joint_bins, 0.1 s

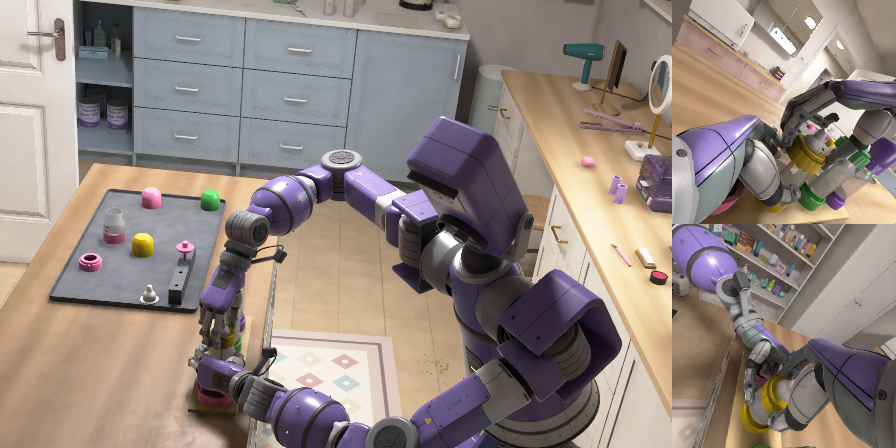R joints 106 94 -89 118 95 -46 -14, 418 -342 104, 0 0 -100, 82 57 0, 51, tips 14 13 124, 24 78 125, 6 79 125, -10 40 66. L joints 78 -4 -83 66 106 -13 22, 420 -338 57, -48 -82 -31, -87 50 0, 49, tips 15 -15 124, 24 -79 125, 6 -79 125, -10 -43 56. Torso joints 436. Base. Camera 1054 1030 1155, -48 -75 -46, -86 49 10

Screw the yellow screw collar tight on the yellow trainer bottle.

125 130 130 139 95 128 179 128 128 130 128 128 129 128 128 128 128 128 128 128 128 128 128 128 128 128 128 90 128 128 128 128 128 128 128 128 128 128 128 128 128 128 128 128
